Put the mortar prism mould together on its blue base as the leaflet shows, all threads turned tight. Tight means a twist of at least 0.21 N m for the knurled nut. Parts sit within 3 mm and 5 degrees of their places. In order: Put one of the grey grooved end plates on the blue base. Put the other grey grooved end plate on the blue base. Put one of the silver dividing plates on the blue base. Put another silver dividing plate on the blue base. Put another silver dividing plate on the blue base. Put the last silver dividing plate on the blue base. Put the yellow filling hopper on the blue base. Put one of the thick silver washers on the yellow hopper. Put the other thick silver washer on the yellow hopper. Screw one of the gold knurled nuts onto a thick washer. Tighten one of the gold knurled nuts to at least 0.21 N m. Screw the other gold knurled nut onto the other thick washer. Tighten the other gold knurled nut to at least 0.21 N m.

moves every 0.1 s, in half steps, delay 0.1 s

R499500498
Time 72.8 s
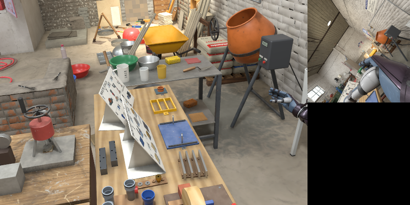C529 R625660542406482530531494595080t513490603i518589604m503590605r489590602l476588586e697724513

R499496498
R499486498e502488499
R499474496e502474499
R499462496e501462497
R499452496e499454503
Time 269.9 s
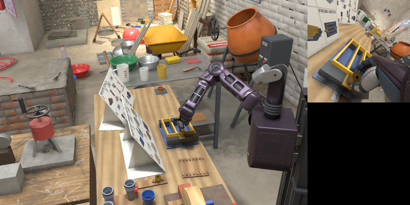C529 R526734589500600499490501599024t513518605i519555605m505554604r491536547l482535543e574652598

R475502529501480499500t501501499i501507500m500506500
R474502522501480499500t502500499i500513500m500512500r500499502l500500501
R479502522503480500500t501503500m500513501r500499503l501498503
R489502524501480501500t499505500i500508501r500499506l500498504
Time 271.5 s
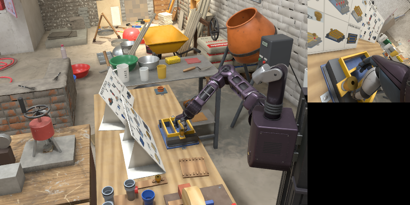C529 R524735593500600500438500579052t504506603i520570605m505570605r492534556l482533549e590661609

R474500486500480500500t510501501e497516503
R472500493500480500500t510504501e501516504
R470500503500480500500t508507501e505522506
R477500513500480500500t504509501e512522508
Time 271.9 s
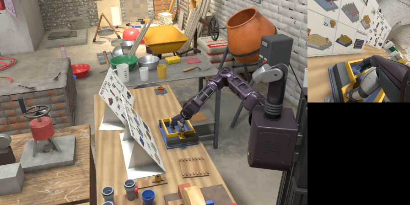C529 R519735590501600500428500569056t514501604i520570605m505570605r492533556l482533550e589664609

R485500519500480500500t501509500e519522509
R495500521500480500500t498508500e531522513
R506500521500480500500t495505500e536524513
R515500519500480500500t492502500e542516513
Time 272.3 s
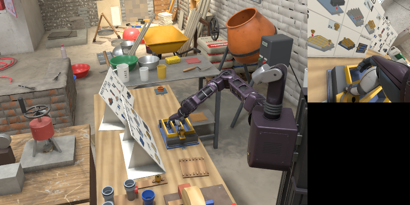C529 R516734594501600500418500557044t521513604i520570605m505570605r492533556l482533550e593670611

R524502511500480500500t490498500e539508510
R528504498500480500500t489494500
R529504487500478500500t491489500
R523502478500478500500t495485500
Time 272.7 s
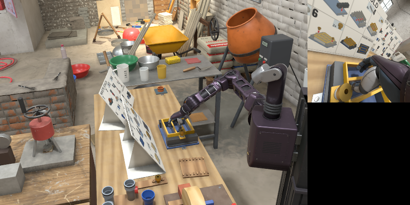C529 R519735596500600500411500546037t511520604i520570605m505570605r492533556l482533550e598671612

R514502471500478500500t500484500
R504500469500480500500t502487500
R497500470500480500500t506492500
R491500473500480500500t507498501
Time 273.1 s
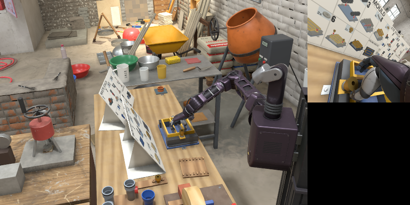C529 R521735591500600500406500533055t506502603i520570605m505570605r492533556l482533550e602672613

R485500475500480500500t506501501
R481500482500480500500t505504501
R476500489500480500500t503506501
R476500498500480500500t502508500
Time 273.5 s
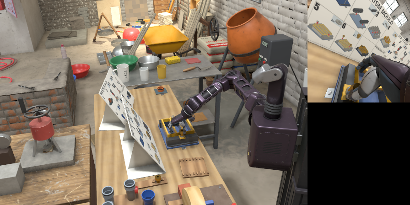C529 R518735586500600500401500517058t515499604i520570605m505570605r492533556l482533550e598671612

R476500506500480500500t499510500
R482500513500480500500t496511500
R491500522500480500500t493510500
R503500524500480500500
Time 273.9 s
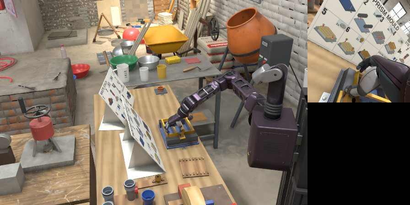C529 R514735587501600500400501505049t521509604i520570605m505570605r492533556l482533550e596670612

R515502522500480500500t489502500
R525502512500478500500t490496500
R531502504500478500500t492491500
R529502493500480500500t496488500
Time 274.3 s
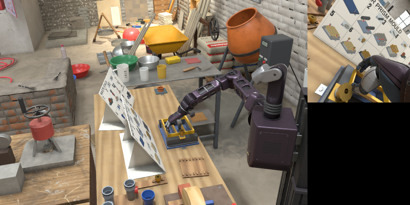C529 R516735591500600500400500490038t509519604i520570605m505570605r492533556l482533550e600671613

R525502483500480500500t500487500
R530502480500480500500t504490500
R540502485500480500500t506493501
R537500493500484500500t508497501
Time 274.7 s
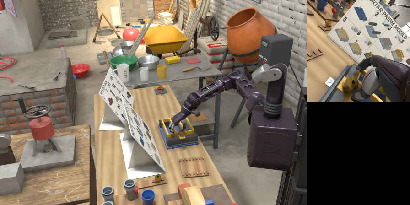C529 R523735588500600500403500475053t508505604i520570605m505570605r492533556l482533550e607673614

R520500498t504502501
Rt502504500
Rt501504500
hold
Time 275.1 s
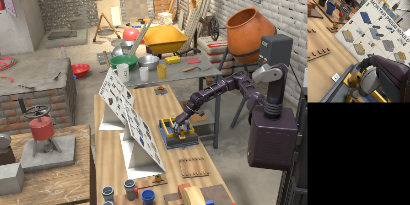C529 R526735588500600500404500471051t512506604i520570605m505570605r492533556l482533550e609673614

hold
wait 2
R483498488500496500500
R470496479500492500500
R473496473500488500500
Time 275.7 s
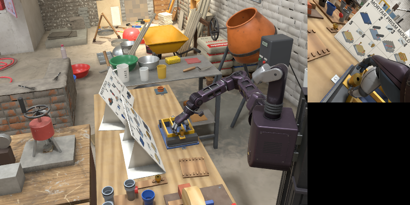C529 R524735587500600500405500470050t513508604i520570605m505570605r492533556l482533550e608673614

R485498473500488500500
R488498475501488501500t501507501
R481498477501488501500t500509500
R474498486500488500500t500511500
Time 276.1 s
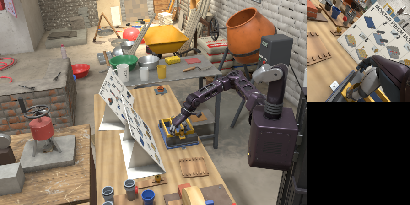C529 R521735583500600500408500462057t514501604i520570605m505570605r492533556l482533550e602672613

R472498496500488500500t498512500
R476500509500488500500t495510500
R482500519500486500500t492507500
R495502527500486500500t492503500
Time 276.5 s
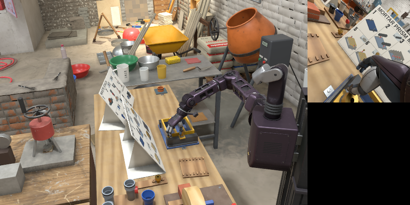C529 R516735583501600500411501454042t517515604i520570605m505570605r492533556l482533550e596671612

R507502526501488501500t492498500
R518502519500488500500t495495500
R525500512500488500500t497491500
R528500501500488500500t500488500
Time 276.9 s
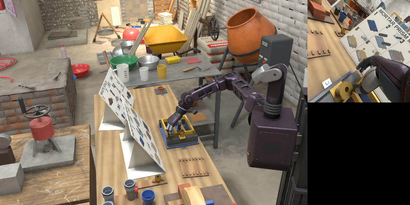C529 R517735587500600500415501447039t508519604i520570605m505570605r492533556l482533550e597673612

R529500493500488500500t503487501
R526500484500488500500t506489501
R522500477500488500500t509493501
R515500472500488500500t511498501
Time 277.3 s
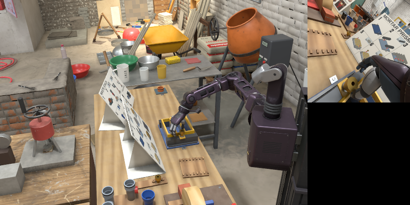C529 R522735585500600501421500439056t506502604i520570605m505570605r492533556l482533550e602674613

R508498471500488500500t510502501
R500498470500488500500t508506501
R490498474500488500500t505508500
R481500482500488500500t501508500
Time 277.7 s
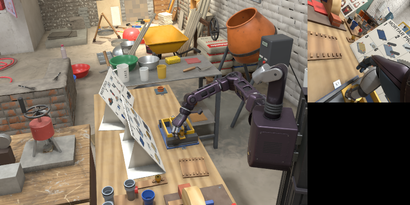C529 R522735580500600501426500433055t518503605i520570605m505570605r492533556l482533550e600674613

R475500491500488500500t499507500
R477500502500488500500t496506500
R478500512500488500500
R488502522500488500500t492501500
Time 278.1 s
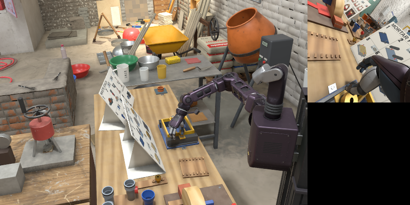C529 R519735579500600500431500428046t522511604i520570605m505570605r492533556l482533550e595674612

R498502527500488500500t490497500e496500498
R510502526500486500500t489493500
R520502522500486500500t490488500
R528504512500488500500t494486500
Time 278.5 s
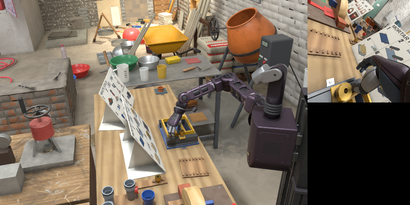C529 R518735583500600500438500422038t510519603i520570605m505570605r492533556l482533550e593674611

R532502506500488500500t499485500
R536502510500488500500t503488500
R537502520500490500500t507493501
R526502517500494500500t506500501
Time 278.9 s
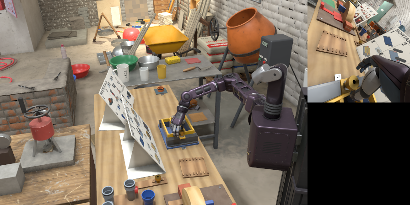C529 R524735586500600500444500417054t507503603i520570605m505570605r492533556l482533550e597675612

Rt504505501
hold
Rt501504500
hold
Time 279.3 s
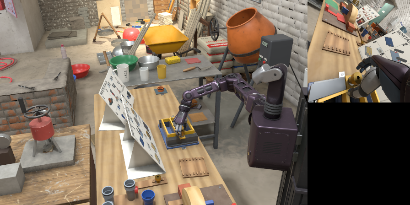C529 R526736588500600500446500416051t512506605i520570605m505570605r492533556l482533550e600676613

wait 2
R495498480500494500500
R490496463500488500500
R496496460500484500500
R507498469500484500500
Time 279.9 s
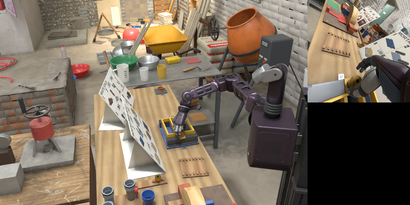C529 R525736585500600500449500414051t512506604i520570605m505570605r492533556l482533550e598676613

R508498471500484500500t501507501
R501498469500484500500t501509500
R490498471500484500500t500511500
R481500477500484500500t498512500
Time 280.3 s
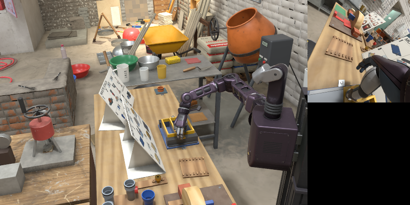C529 R526735580500600500459500409056t515501604i520570605m505570605r492533556l482533550e596676612

R474500489500484500500t495510500e462496489
R474500502500484500500t493506500e462496489
R480500513501484501500t492502500
R488502522500484500500t493497500
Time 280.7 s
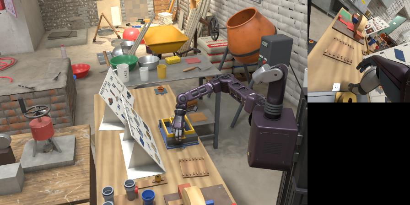C529 R522735577500600500469500405042t516516604i520570605m505570605r492533556l482533550e589675610

R499500525500484500500t496494500
R509500522500484500500t498492500
R519500518500484500500t501490500
R526500517500484500500t503489501
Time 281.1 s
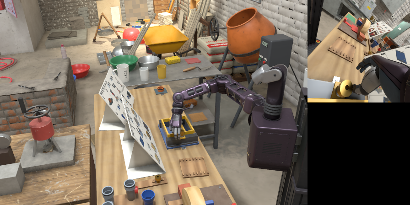C529 R521735582500600500481500402042t507516604i520570605m505570605r492533556l482533550e587676609

R527502524500484500500t506490501
R526502531500486500500t509492501
R517500525500492500500t509496500
R507500510t503502500
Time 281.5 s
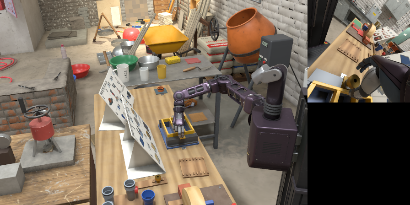C529 R526736587500600500491500400053t512504605i520570605m505570605r492533556l482533550e589677610

Rt500504500
hold
hold
hold
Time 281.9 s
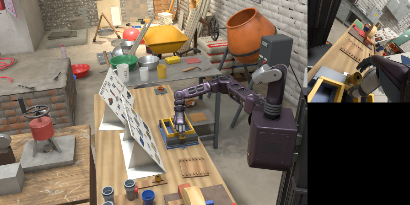C529 R526736588500600500492500400050t513507604i520570605m505570605r492533556l482533550e589677610

Rt499505500i500495500m500495500
hold
Rt500505500i500495500m500495500
Rt500504500i500495500m500495500
Rt500504500i500495500m501495500
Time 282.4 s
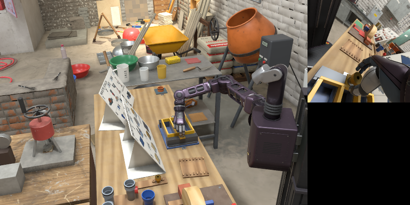C529 R526736588500600500492500400040t513512605i520565605m505565605r492533556l482533550e589677610

Rt500504500i500495500m501495500
Rt500504500i500495500m500495500
Rt500504500i500495500m500495500
Rt500504500i500495500m500495500
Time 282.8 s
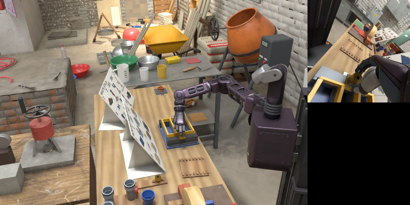C529 R526736588500600500492500400029t513517605i520558605m505558605r492533556l482533550e589677610

Rt500499500i500495500m500495500
Rt500499500i500497500m500499500
Rt501510498i500497499m500496498r500500499
Rt502520495i499493497m499492496r500500497l500500498
Rt502526492i498489496m499489495
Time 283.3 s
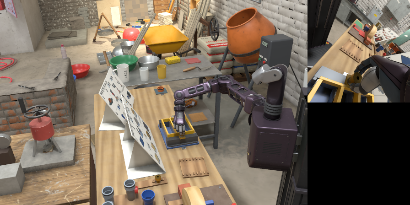C529 R526736588500600500492500400024t513518604i520555605m505555605r492533555l482533550e589677610

R500498497500514500500t502524493l501500498
R500498497500540500500i498488496m500488495r500500498l501500498
R499498499501560501500r500500498e549494512
R499498499501568501500r500500498l500500498
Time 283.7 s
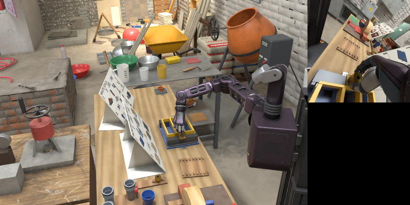C529 R526736588500600500475500403022t512519604i520554605m505555605r492533552l483533547e592677611

R499498499500568500500
R500500500500566500500r500500498l500500498
R500500500500564500500
R500498500500564500500t507524493i498489497r500500498l500501498
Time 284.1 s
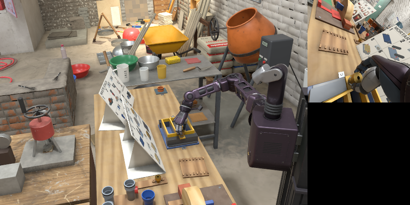C529 R526736588500600501435501424022t509520604i520554605m506555605r492533550l482533545e602676613

R500500500500564500500e531490501
R500500500500564500500
R500498500500554500500t511523492i498489496r500501499l500501499
R500498503500540500500
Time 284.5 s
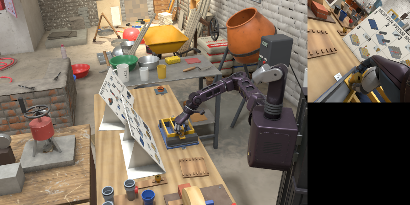C529 R526736587500600500409500459021t508520604i520553605m506556605r492533549l482534543e608675614

R498500504500528500500i498491497m498485494
R498500504500524500500
R498500504501522499500t510523493r500501499
R500500503501522499500
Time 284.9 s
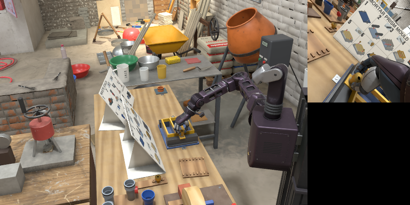C529 R526736588500600499403499476021t511520604i520553605m505556606r492534548l482535543e609675614

R500500503501524499500
R500500503501524499500
R501500504501522499500i498490496r499501500
R501500504501522499500
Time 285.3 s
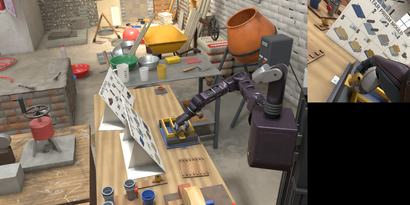C529 R526736588500600499400500491021t511520604i520553605m505556606r492535547l482535543e609675614

R501500504501524499500
R501500504501524499500
R501500504501524499500
R503500503501522499500
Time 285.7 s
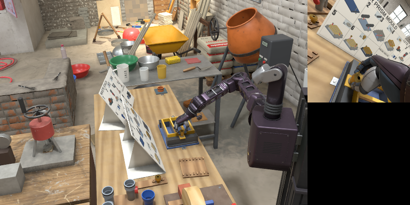C529 R526736588499600499400499505021t511520604i520553605m504556606r491536547l482535543e609675614

R501500501501524499500
R501500501501524499500
R503500503501524499500
R503500503501522499500
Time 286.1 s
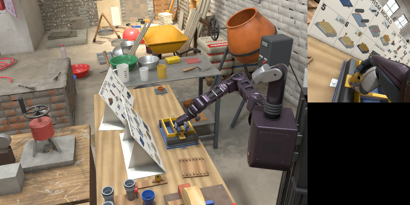C529 R526736588499600500402499520021t510520604i520553605m504556606r491536547l482535543e607675614

R503500503500532497500e480494496
R503500503500548497500
R503500503501552499500t511523493
R504500502501540499500
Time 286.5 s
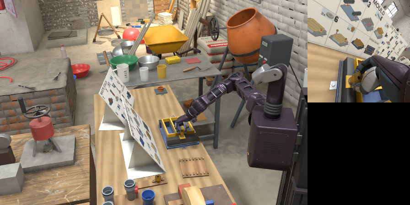C529 R525736588499600499411500546021t511521604i520553605m504556606r491536547l482535543e602675613

R506500503503530497500
R507500505501524499500
R507500505501524499500t501518494m500484493
R508500506500524497500t497515494m500483492
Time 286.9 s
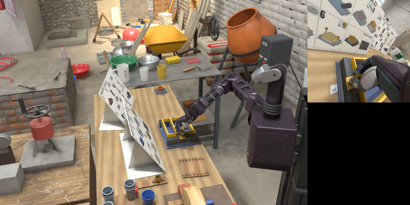C529 R525736587499600499420499560015t520526604i520551604m504556606r491536547l482535543e598675613

R508500506502534496500e473488495
R510500505502548496500t494515494i499494498m500487495e457478488
R513500505502560496500t495516494i499492498m500485495e437444476
R514500506502566496500e426418465
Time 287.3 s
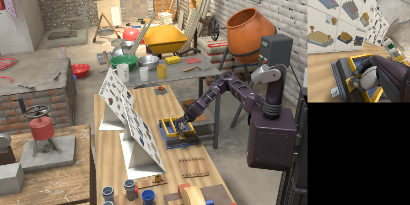C529 R524736587499600499440501580011t519529602i520548604m506557606r491536547l482535543e589670610

R515500508503554497500i499494498m498483493e436430464
R515500508503530497500e467466479
R518500508502512496500e492490494
hold
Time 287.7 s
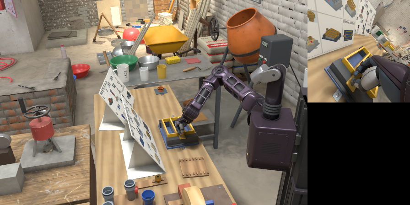C529 R524736587498600500459500591011t517528603i520546604m506558607r491536547l482535543e581660605

hold
hold
hold
hold
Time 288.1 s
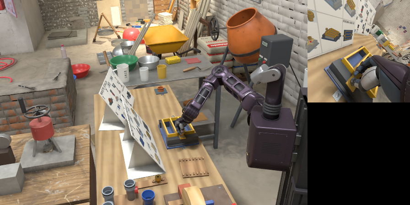C529 R524736587499600499459500591011t517528603i520547604m506558607r491536547l482535543e581660605

R518488508t498513495i499496498m499487495
R518476508t499504499i499499500m500495499e511480500
R517466506t500499500i500501500m500501500e513472499
R515462502t498498500i500501500m500503500e511472498
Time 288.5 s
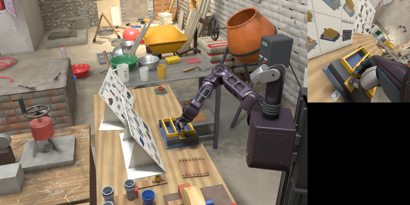C529 R524734588499600499460500592016t520525604i521550605m506558607r491536547l482535543e582659605

R510476499t498496500i500502499m500506500
Rt497486501i500516501m500511499r500500501l500500502
R496498498t496487501i500516501m500508499r500499505l500499503
Ri499512501m500504499l501498505
